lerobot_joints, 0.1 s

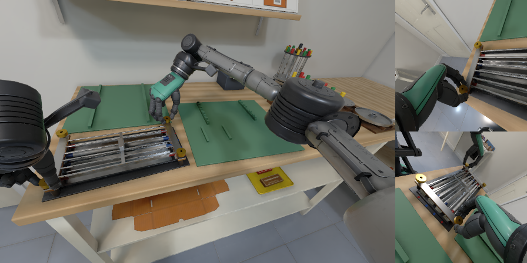R joints 105 24 -84 44 122 -92 -85, 637 -133 874, 0 0 -100, -29 96 0, 19, tips 15 27 124, 24 61 126, 6 62 125, -10 40 65, -22 39 59. L joints 127 42 -107 124 72 -101 125, 484 146 873, 0 0 -100, -70 -71 0, 19, tips 15 -27 125, 24 -60 125, 6 -61 125, -10 -40 65, -22 -39 59. Torso joints 140. Base. Head -22 25. Camera 203 -35 1185, 69 -35 -63, -37 -92 10
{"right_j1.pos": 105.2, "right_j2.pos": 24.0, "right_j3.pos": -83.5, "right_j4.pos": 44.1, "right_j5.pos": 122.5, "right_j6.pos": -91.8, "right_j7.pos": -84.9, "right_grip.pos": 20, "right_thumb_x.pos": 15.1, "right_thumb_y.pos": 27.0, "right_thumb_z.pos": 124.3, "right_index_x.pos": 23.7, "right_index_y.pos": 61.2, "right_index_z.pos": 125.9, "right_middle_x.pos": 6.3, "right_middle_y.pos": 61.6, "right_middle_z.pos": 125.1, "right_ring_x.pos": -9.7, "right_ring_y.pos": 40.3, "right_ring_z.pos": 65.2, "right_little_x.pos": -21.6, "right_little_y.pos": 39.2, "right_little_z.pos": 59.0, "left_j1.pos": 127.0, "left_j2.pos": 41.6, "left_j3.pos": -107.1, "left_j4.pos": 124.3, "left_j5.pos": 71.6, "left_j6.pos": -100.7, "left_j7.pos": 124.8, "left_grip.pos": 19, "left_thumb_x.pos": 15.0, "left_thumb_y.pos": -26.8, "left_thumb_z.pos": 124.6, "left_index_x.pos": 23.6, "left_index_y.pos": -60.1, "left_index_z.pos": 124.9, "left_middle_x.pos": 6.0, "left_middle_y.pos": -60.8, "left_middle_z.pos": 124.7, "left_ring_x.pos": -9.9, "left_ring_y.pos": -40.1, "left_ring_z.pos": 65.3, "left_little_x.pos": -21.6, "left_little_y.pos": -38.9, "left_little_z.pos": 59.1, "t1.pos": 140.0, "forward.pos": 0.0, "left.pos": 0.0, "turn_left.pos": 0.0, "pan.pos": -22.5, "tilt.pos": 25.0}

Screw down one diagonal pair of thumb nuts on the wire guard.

{"right_j1.pos": 105.1, "right_j2.pos": 25.8, "right_j3.pos": -83.6, "right_j4.pos": 47.3, "right_j5.pos": 122.1, "right_j6.pos": -89.2, "right_j7.pos": -80.9, "right_grip.pos": 1, "right_thumb_x.pos": 17.1, "right_thumb_y.pos": 47.9, "right_thumb_z.pos": 118.2, "right_index_x.pos": 21.8, "right_index_y.pos": 50.5, "right_index_z.pos": 122.0, "right_middle_x.pos": 5.3, "right_middle_y.pos": 53.1, "right_middle_z.pos": 121.3, "right_ring_x.pos": -9.8, "right_ring_y.pos": 40.3, "right_ring_z.pos": 62.7, "right_little_x.pos": -20.5, "right_little_y.pos": 39.2, "right_little_z.pos": 56.4, "left_j1.pos": 127.2, "left_j2.pos": 42.9, "left_j3.pos": -107.3, "left_j4.pos": 125.3, "left_j5.pos": 70.2, "left_j6.pos": -99.0, "left_j7.pos": 121.5, "left_grip.pos": 1, "left_thumb_x.pos": 16.8, "left_thumb_y.pos": -48.3, "left_thumb_z.pos": 117.8, "left_index_x.pos": 21.7, "left_index_y.pos": -51.3, "left_index_z.pos": 122.3, "left_middle_x.pos": 6.0, "left_middle_y.pos": -52.6, "left_middle_z.pos": 120.9, "left_ring_x.pos": -9.9, "left_ring_y.pos": -40.1, "left_ring_z.pos": 62.7, "left_little_x.pos": -20.5, "left_little_y.pos": -38.9, "left_little_z.pos": 56.6, "t1.pos": 140.0, "forward.pos": 0.0, "left.pos": 0.1, "turn_left.pos": 0.0, "pan.pos": -22.3, "tilt.pos": 24.9}
